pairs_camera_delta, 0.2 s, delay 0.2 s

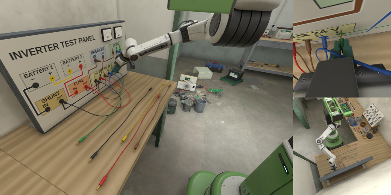R -219 -195 952, -56 52 64, 41 -51 76, 10. Base. Camera 518, 5 -82 -57

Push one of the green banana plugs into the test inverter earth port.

position x=-14 y=-5 z=+5 rotation rx=+0.5 ry=-0.4 rz=+0.7 grip=-10 | base forward=+0 left=+0 turn_left=+0.0
